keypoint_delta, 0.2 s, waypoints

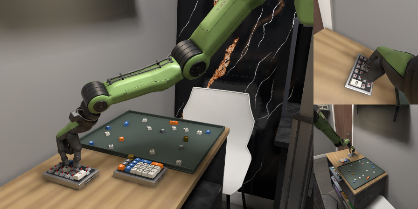R -245 444 825, 5 99 -14, -84 12 53, 10, tips 15 29 124, 15 65 126, 7 43 74, -10 40 66. Base. Camera 500, 0 31 95, 100 -1 0

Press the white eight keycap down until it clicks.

R500508500504500498496501502t500500500i500500500m500500500r500500500 B500500500
